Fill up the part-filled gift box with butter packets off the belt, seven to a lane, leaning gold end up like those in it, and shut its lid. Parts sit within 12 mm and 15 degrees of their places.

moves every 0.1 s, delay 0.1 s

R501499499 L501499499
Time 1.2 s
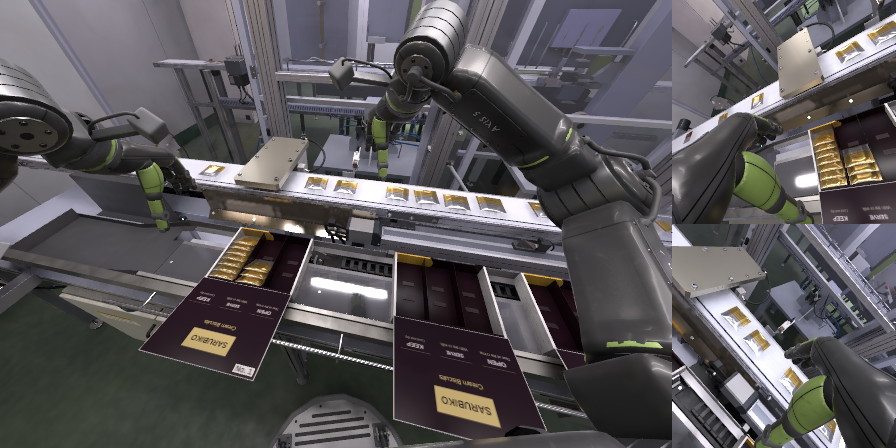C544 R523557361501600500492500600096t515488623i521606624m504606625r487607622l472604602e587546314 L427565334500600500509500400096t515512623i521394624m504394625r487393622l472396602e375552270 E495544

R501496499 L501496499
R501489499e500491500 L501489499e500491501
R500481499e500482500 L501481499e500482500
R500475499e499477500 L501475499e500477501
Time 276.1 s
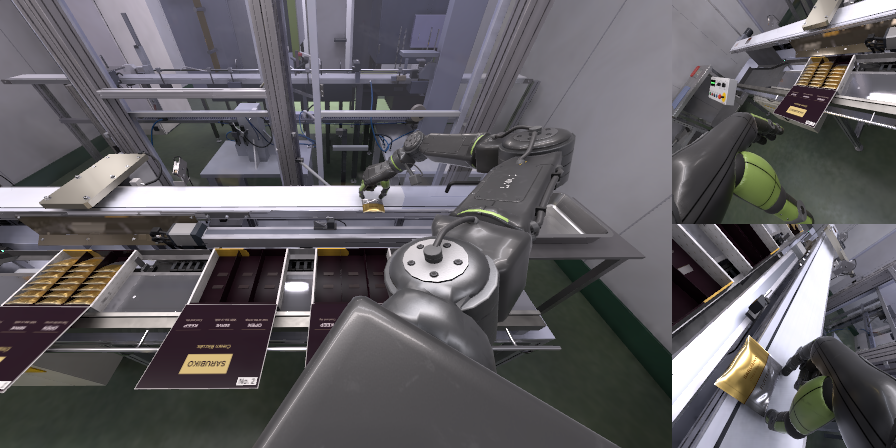C545 R533620408500598521400500501030t514516624i515578625m507543574r490540566l479539560e582547338 L376566240500600500583500444096t515512623i521394624m504394625r487393622l472396602e391556161 E444545

R500502499t505494500i500507500
R500498500t506481500i500520500
R499493501t505478499i500523499
R500489499t503480498i500511499
R500488493t497496500i501500500
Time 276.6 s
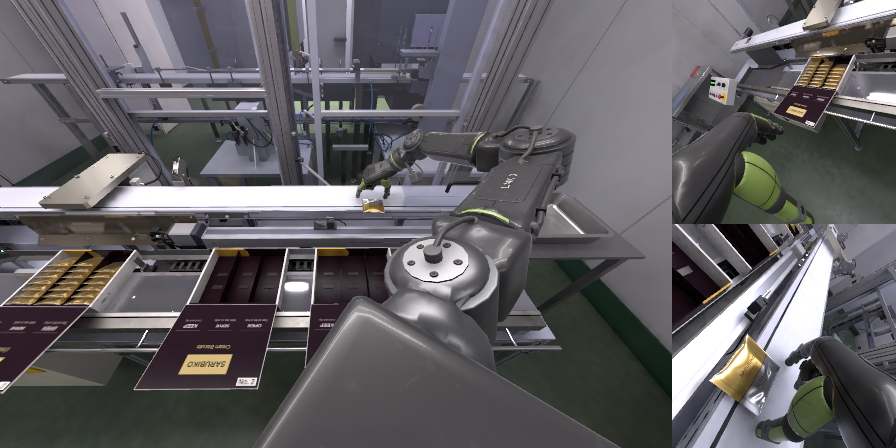C545 R533618408500598520400500501058t519497624i515598625m507543574r490540566l479539560e582546337 L376566240500600500583500444096t515512623i521394624m504394625r487393622l472396602e391555161 E444545

R500492485t496503501i500496501
R500496479t496506501
R500498476500499501500
R500498475
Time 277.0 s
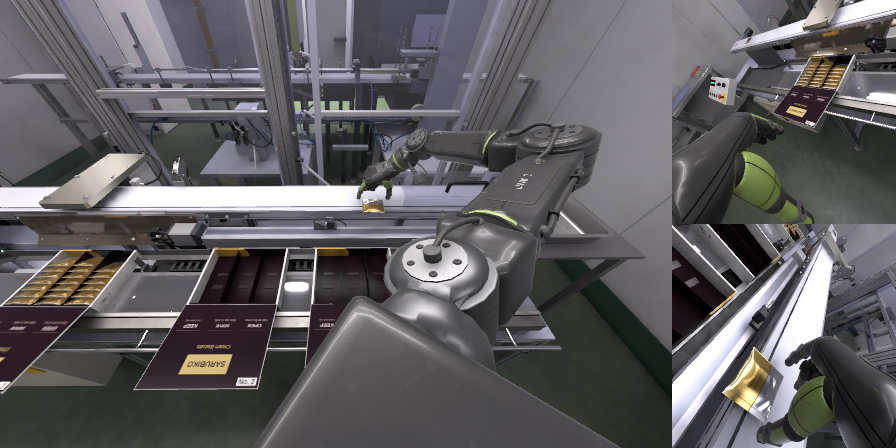C545 R533616402500598520400499501056t515498625i515595626m507543574r490540566l479539560e586544333 L375566240500600500583500444096t515512623i521394624m504394625r487393622l472396602e391555161 E444545

R500499477
R500501480
R500504486
R500507492
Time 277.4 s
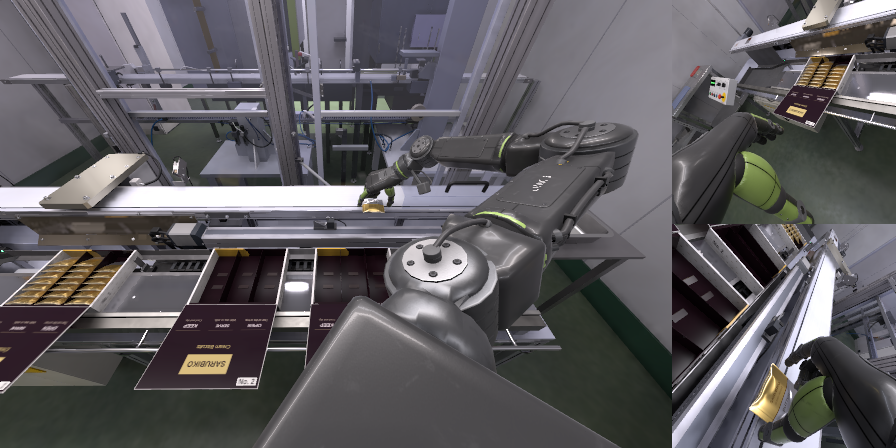C545 R533616394499598521400499500055t515499624i515595626m507543574r490540566l479539560e590541327 L375566240500600500583500444096t515512623i521394624m504394625r487393622l472396602e391555161 E444545

R499508496
R499508498
R499505499
hold
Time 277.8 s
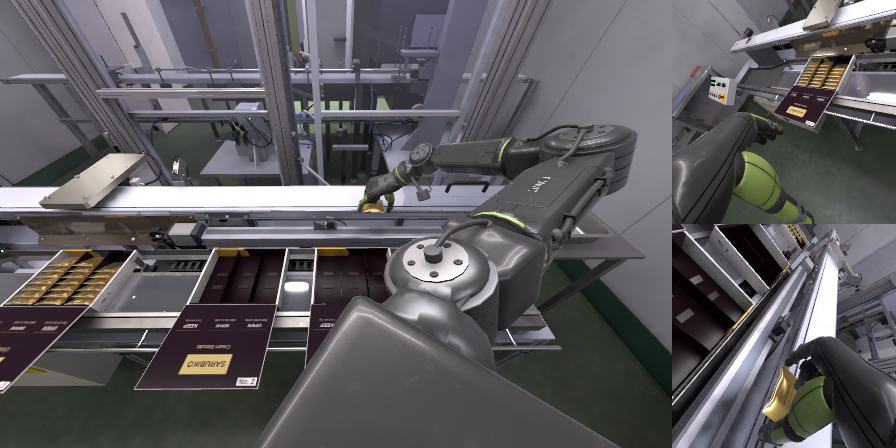C545 R533621391498598520400498500055t515499624i515595626m507543574r490540566l479539560e590541327 L376566240500600500583500444096t515512623i521394624m504394625r487393622l472396602e391555161 E444545

hold
Rt500506500i500495500
Rt500503500i500499500
Rt500504500i500496500m500500498r500500498l500500498
Rt500504500i500496500m499500500r499500500l500499500
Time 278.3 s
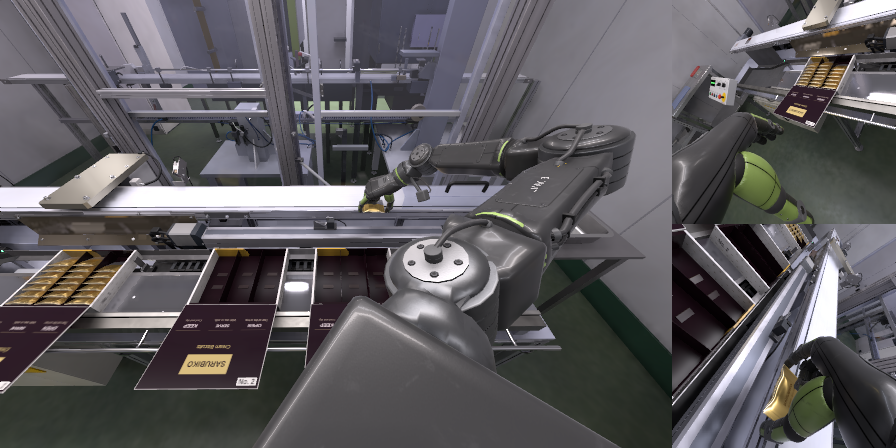C545 R533621392498598520400498500050t515502624i515592626m507543574r490540566l479539560e590542327 L376566240500600500583500444096t515512623i521394624m504394625r487393622l472396602e391555161 E444545

Ri500496500
Rt500504500i500496500m500500501r500500501l500500501
Rt500503500i500498500
Rt500504500i500497500m500500497r500501498l500501498
R500498499t500505500i500496500m500500497r500500497
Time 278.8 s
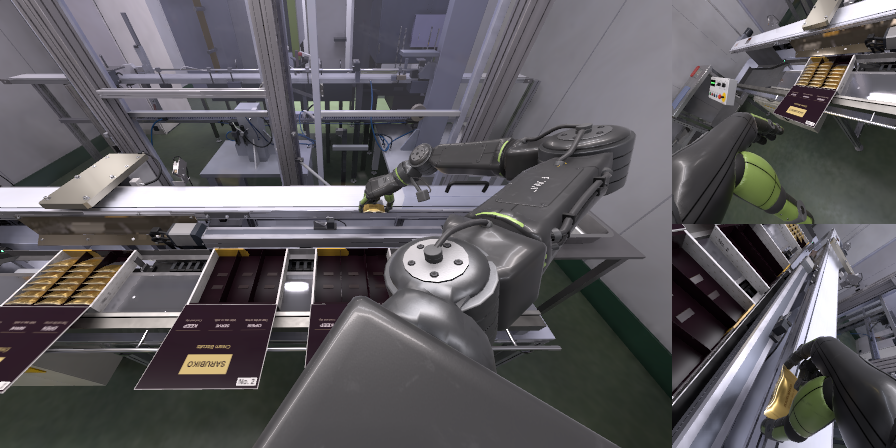C545 R533621391499598520400498500046t515505624i515589625m506543574r490540566l478539560e590542327 L376566240500600500583500444096t515512623i521394624m504394625r487393622l472396602e391555161 E444545

R500496499i500495500m500500497r500500497l501500497
R500492500m500500497r500500497l501500498
R499487505l500500498
R499483511
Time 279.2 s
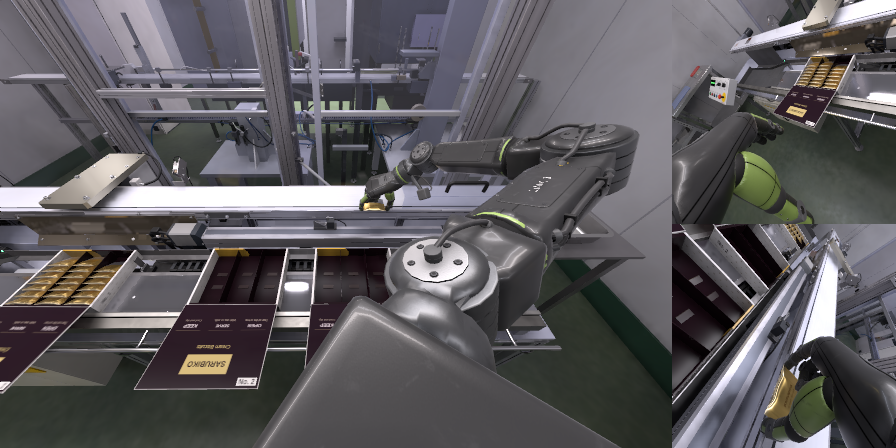C545 R533619392499598520400499500045t515506624i515588625m506543570r490540562l479540556e590541327 L375566240500600500583500444096t515512623i521394624m504394625r487393622l472396602e391555161 E444545

R499484512
R499487511
R499492507
R500496502
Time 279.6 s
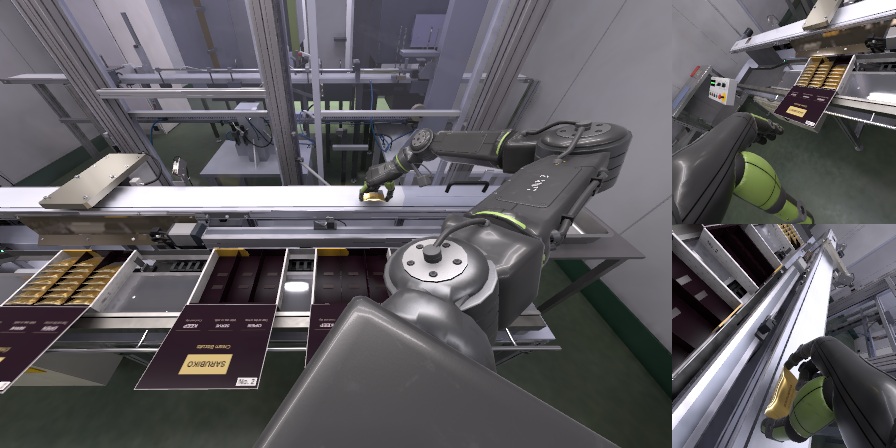C545 R533613397499598520400498500045t515506624i515588625m506543569r490540561l478540556e589541328 L376566240500600500583500444096t515512623i521394624m504394625r487393622l472396602e391555161 E444545

hold
hold
R499486497496500500500
R495474493490500500500
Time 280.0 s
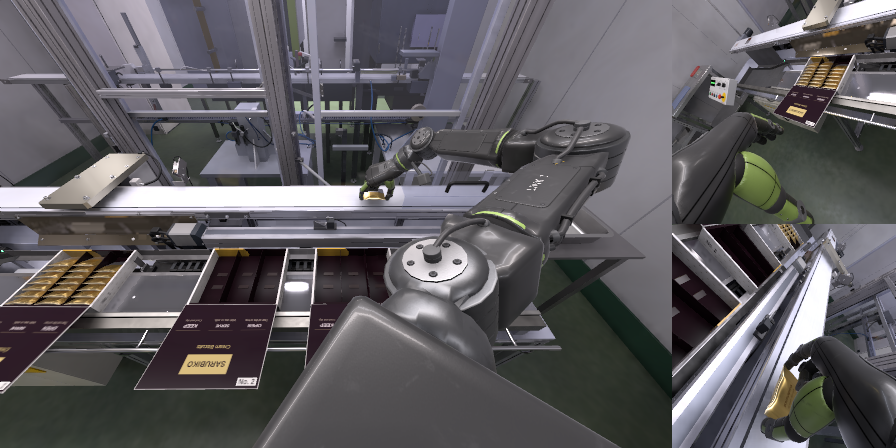C545 R533612397499598519400499500045t515506624i515588625m506543569r490540561l478540556e589541329 L376566240500600500583500444096t515512623i521394624m504394625r487393622l472396602e391555161 E444545

R479472488486500499500
R460476483485500499500
R448485481486500499500
R445495478488501499500
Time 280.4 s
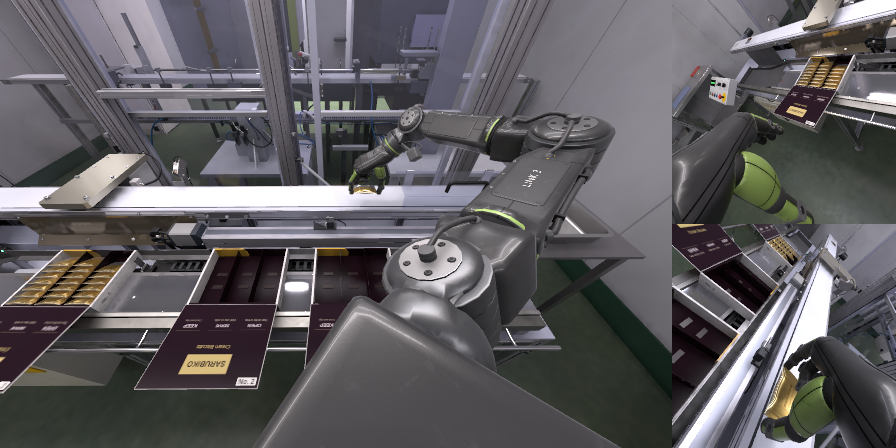C545 R524602392499600502400499500045t515506624i515588625m506543569r490540561l478540556e585540333 L375565240500600500583500444096t515512623i521394624m504394625r487393622l472396602e391555161 E444545

R448503470489503500500
R454508462489506500500
R461511456489507499500
R464513453489508498500
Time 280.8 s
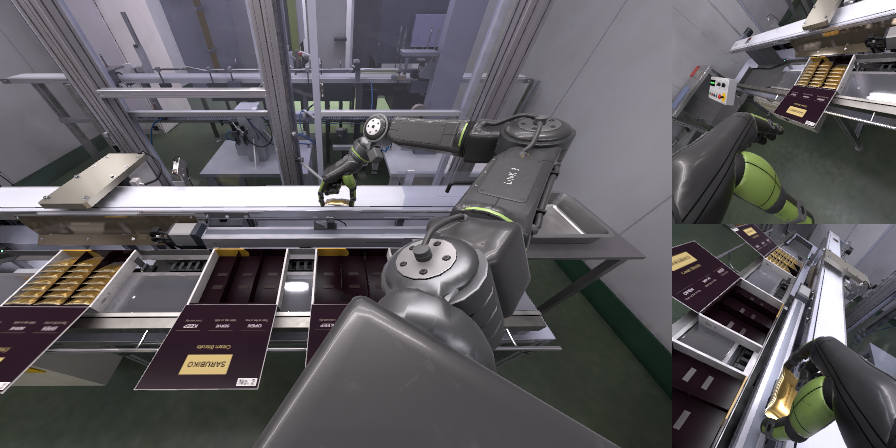C545 R500604377500598482400501506045t515506624i515588625m506543569r490540561l478540556e580543339 L376566240500600500583500444096t515512623i521394624m504394625r487393622l472396602e391555161 E444545

R465513452489508498500
R466513454489508499500
R472510463491507499500
R480508472494505499500
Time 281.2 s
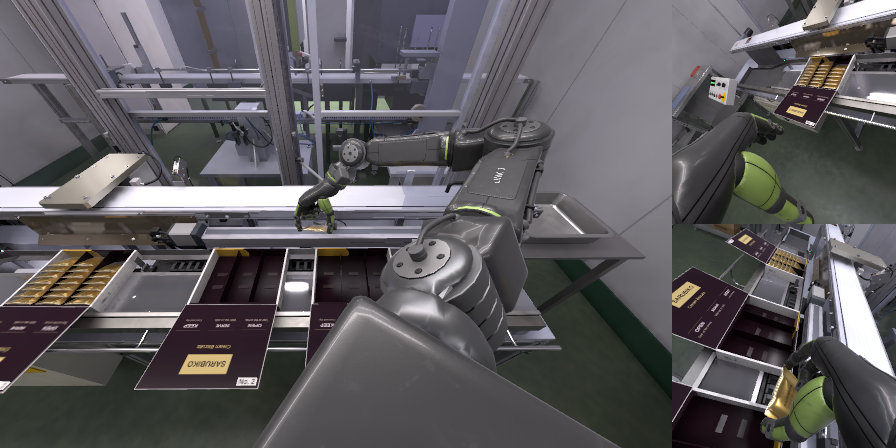C545 R485610357500594467402506517045t515506624i515588625m506543569r490540561l478540556e576545343 L376566240500600500583500444096t515512623i521394624m504394625r487393622l472396602e391555161 E444545

R490503485497503500500
hold
hold
hold
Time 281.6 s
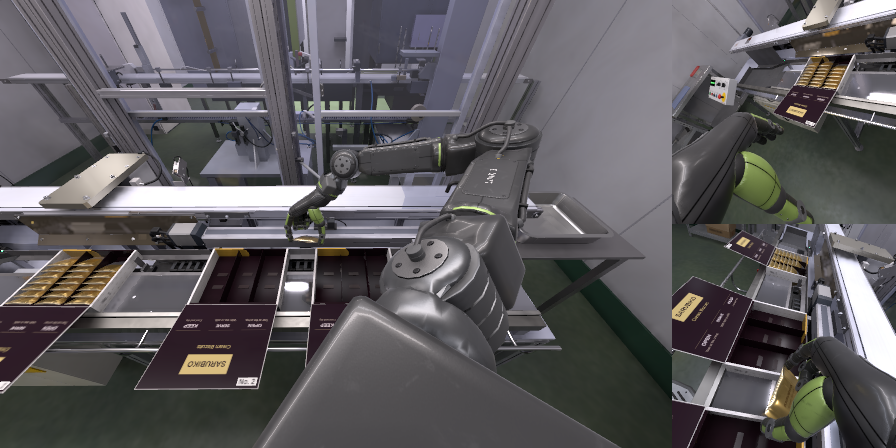C545 R481612352500593463402507520045t515506624i515588625m506543569r490540561l478540556e574547345 L376566240500600500583500444096t515512623i521394624m504394625r487393622l472396602e391555161 E444545

hold
hold
R500499500
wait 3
B503502500
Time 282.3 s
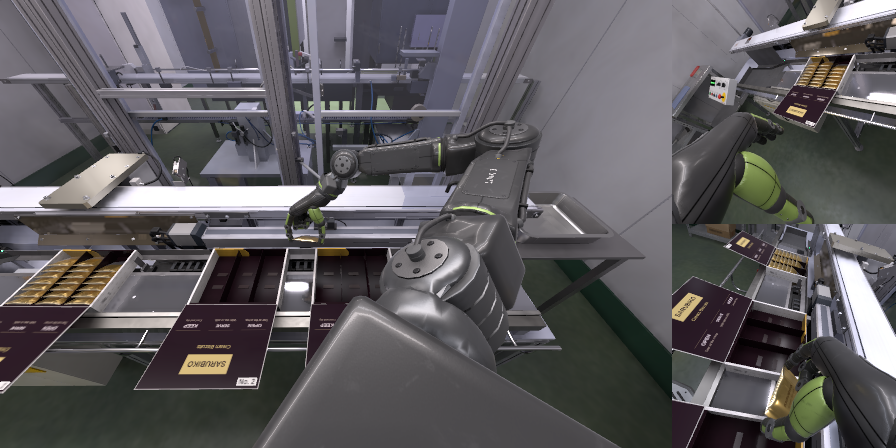C545 R481612352499593463402507520045t515506624i515588625m506543569r490540561l478540556e574547345 L376566240500600500583500444096t515512623i521394624m504394625r487393622l472396602e391555161 E444545

B509506500
B515510500
B521513500
B527517500
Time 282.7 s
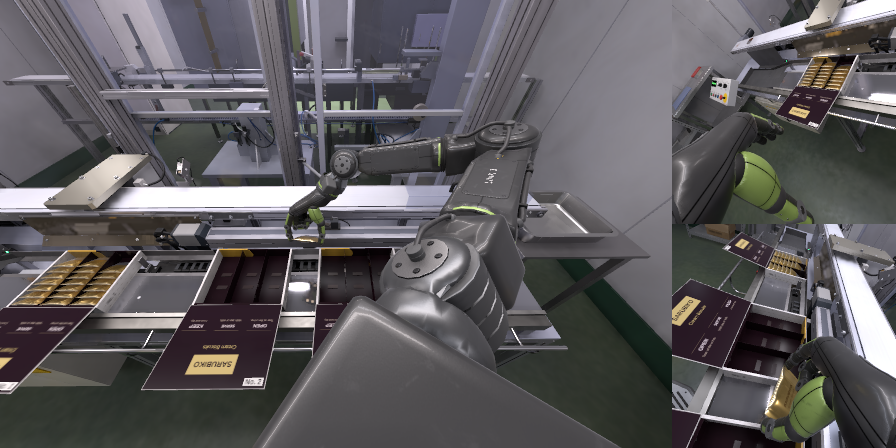C545 R481611352499593463402507520045t515506624i515588625m506543569r490540561l478540556e574547345 L375565240500600500583500444096t515512623i521394624m504394625r487393622l472396602e392555161 E444545

B532521500
B537524499
B542527499
B546530500
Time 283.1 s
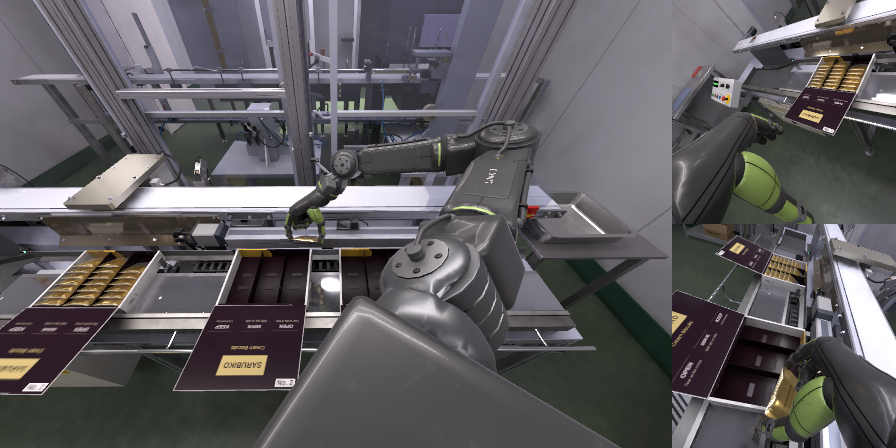C545 R481611352499593463402507520045t515506624i515588625m506543569r490540561l478540556e576547345 L375565240500600500583500444096t515512623i521394624m504394625r487393622l472396602e394556161 E444545

B550533500
B554535500
B557536499
B558537499
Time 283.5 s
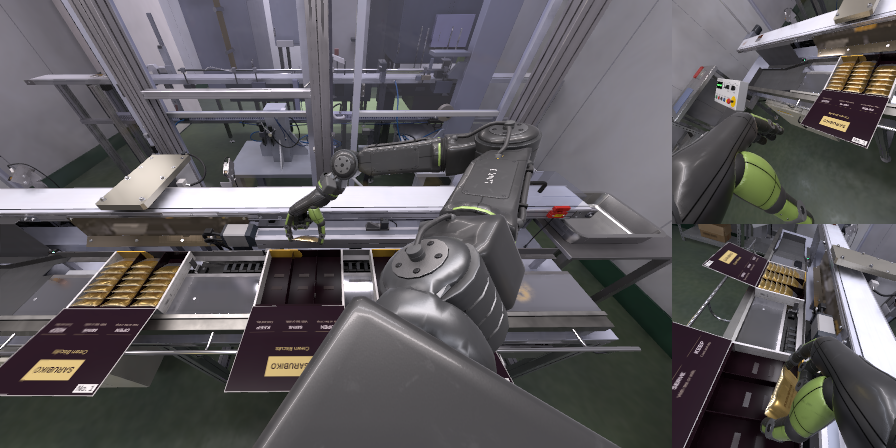C545 R481611352499593463402507520045t515506624i515588625m506543569r490540561l478540556e577547345 L375565240500600500583500444096t515512623i521394624m504394625r487393622l472396602e395556161 E444545

B559538499
B560539500
B560540500
B560539500
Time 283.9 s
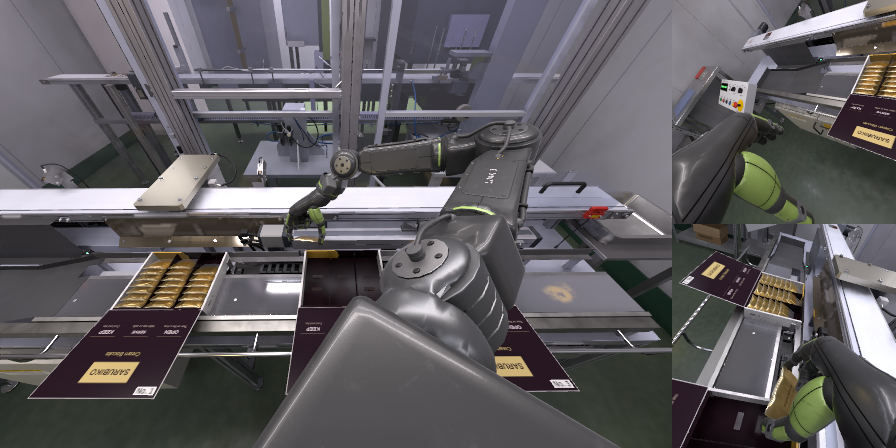C545 R481612352499593463402507520045t515506624i515588625m506543569r490540561l478540556e578547344 L376566240500600500583500444096t515512623i521394624m504394625r487393622l472396602e395555161 E444545

B560539499
B558537499
B555536500
B552534500
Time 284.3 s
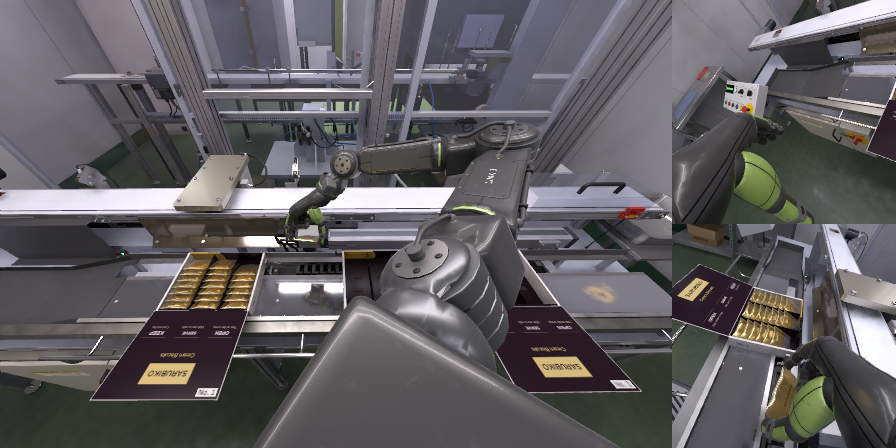C545 R481612352500593463402508520045t515506624i515588625m506543569r490540561l478540556e578547345 L376566240501600500583499444096t515512623i521394624m504394625r487393622l472396602e396555161 E444545

B549532500
B545529500
B541526500
B535523499
